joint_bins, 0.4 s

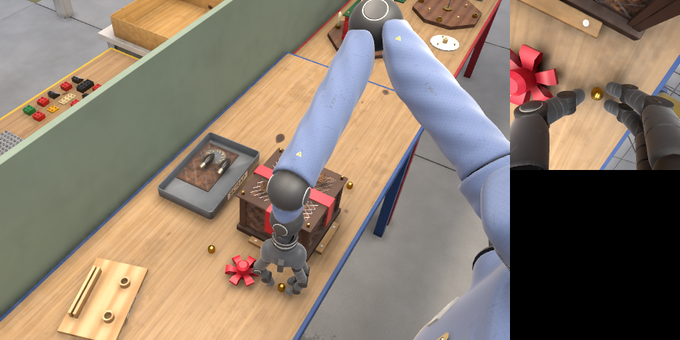R joints 111 27 -124 133 -60 -1 -15, 520 -94 31, -1 0 -100, -90 -44 1, 30, tips 0 -27 176, 15 25 178, -15 25 178. Torso joints 634. Base. Camera 172 504 1161, 41 -56 -72, -79 -61 2

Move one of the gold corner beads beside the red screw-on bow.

127 128 127 127 128 127 128 51 128 128 128 128 128 128 128 128 128 128 128 128 128
